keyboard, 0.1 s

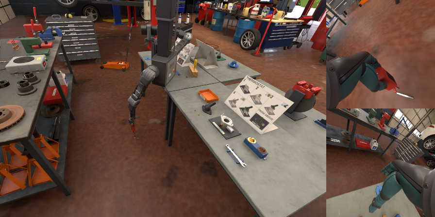R -132 595 2018, 0 100 0, -92 0 39, 96, tips 15 -12 123, 21 106 124, 4 106 125, -13 107 122. L -340 1475 1450, 10 98 -18, 52 -20 -83, 36, tips 15 -21 124, 20 -71 125, 4 -72 125, -12 -64 121. Base. Camera 1670, 3 63 78, 100 -4 0

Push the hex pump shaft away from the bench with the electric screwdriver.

L> x15
